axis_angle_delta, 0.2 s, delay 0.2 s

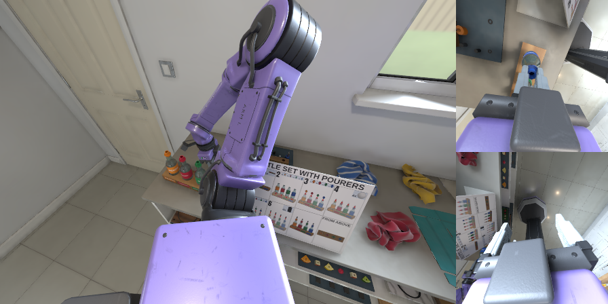R 483 -73 433, 0 0 -100, 0 -100 0, 94. L 39 490 191, 19 -7 -98, -33 -94 0, 18. Base. Head 85 46. Camera 57 81 703, 6 69 -72, 100 -9 0

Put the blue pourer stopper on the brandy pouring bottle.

right position: 0.0 0.0 0.0
left position: 0.0 0.0 0.1; rotation: 0.30 -0.24 -0.92 0.1; gripper: 3.5
base: 0.0 0.0 0.0
head: -0.1 0.0
